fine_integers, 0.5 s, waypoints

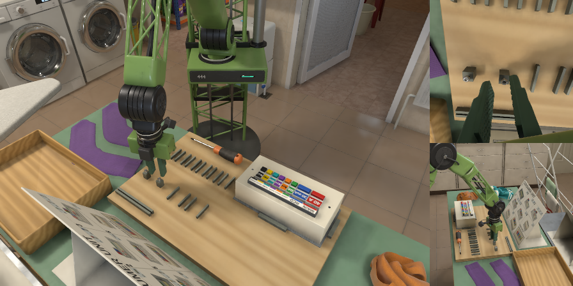R 824 -139 68, 0 0 -100, 26 97 0, 23. Base. Camera 1437 62 720, -75 -5 -66, -4 100 -3
82384,-13939,6766,-4069,-31126,-46,2320,0,0,0

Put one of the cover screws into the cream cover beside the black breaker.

82641,-13694,5649,-4187,-31136,-19,1619,8,5,-1
